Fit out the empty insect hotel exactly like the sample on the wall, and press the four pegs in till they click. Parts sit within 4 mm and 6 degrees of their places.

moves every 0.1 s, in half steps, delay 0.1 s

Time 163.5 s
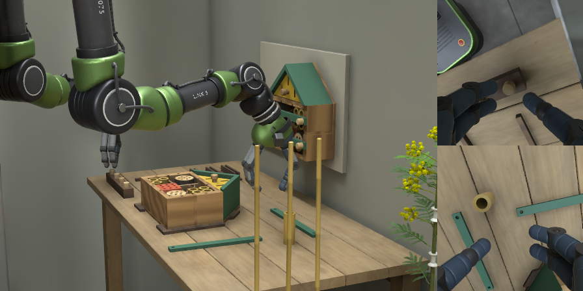C512 R529606632496600498402496479042t500470646i512529647m488529646e448550573 L422621752499600491512509599028t500523645i512478647m488478647e383550663

R541540468
hold
hold
hold
hold
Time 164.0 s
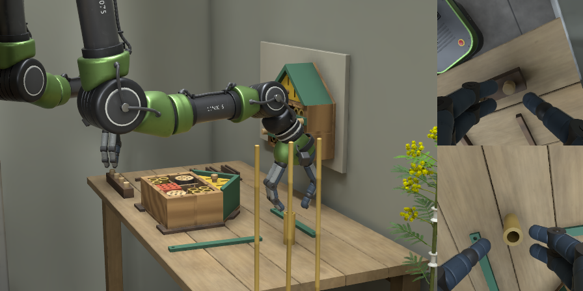C512 R538613625497600499404497473042t500470646i512529647m488529646e451550574 L423621752499600491512509599028t500523645i512478647m488478647e383550663

hold
hold
R497500501
hold
hold
hold
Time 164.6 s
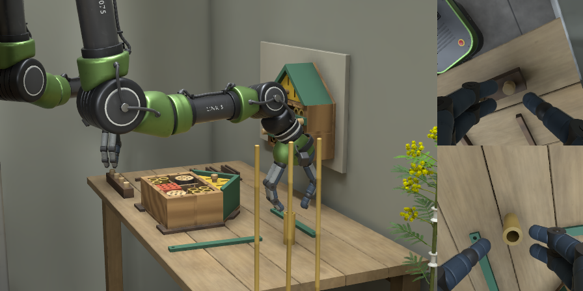C512 R538613625497600499404497473042t500470646i512529647m488529646e450550574 L423621752499600491512509599028t500523645i512478647m488478647e383550663

hold
R497520498t500506500i500495500m500496500
R497536498
R497538498t500506500i500495500m500496500
Rt500506500i500495500m500496500
Rt500506500i500495500m500496500
